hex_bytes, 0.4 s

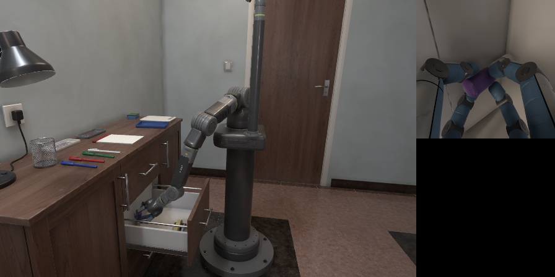R -341 751 1204, -75 64 14, 32 54 -78, 24, tips 0 -23 145, 18 -1 146, 0 17 145, -21 1 146. Camera 1164, 0 26 97, 100 -2 0

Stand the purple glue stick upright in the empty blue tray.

7F67F076D800800800F1E8008008008008008008008008007F97F37FA
